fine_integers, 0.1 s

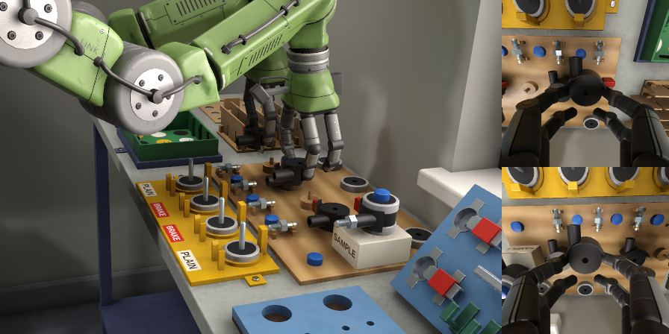R 504 -34 90, 11 1 -99, 0 100 1, 43, tips 18 -29 147, 18 30 146, -18 21 145, -18 -21 145. L 506 130 91, 11 0 -99, 1 100 0, 43, tips 18 30 147, 18 -29 146, -18 -20 145, -18 20 145. Base. Camera 60 -878 442, 35 86 -36, 93 -36 5
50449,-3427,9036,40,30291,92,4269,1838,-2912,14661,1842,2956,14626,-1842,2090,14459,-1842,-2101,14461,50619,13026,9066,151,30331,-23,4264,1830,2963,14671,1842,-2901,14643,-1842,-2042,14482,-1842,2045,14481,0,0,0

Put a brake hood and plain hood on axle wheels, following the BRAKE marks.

45731,-7073,9137,53,30360,32,2770,1838,-2265,14533,1842,2086,14439,-1842,2066,14455,-1842,-2080,14458,45865,9520,9215,160,30391,-27,2760,1830,2310,14545,1842,-2040,14445,-1842,-2126,14481,-1842,2128,14480,22,8,-1
